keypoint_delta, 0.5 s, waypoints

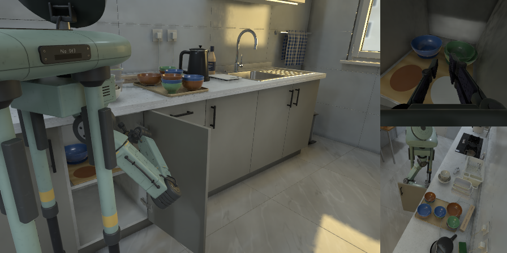R -411 555 1286, -77 37 52, 54 -6 84, 25. Base. Camera 1150, 1 34 94, 100 -2 0

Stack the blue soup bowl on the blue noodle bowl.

R646444378496468515503483510 B500500500
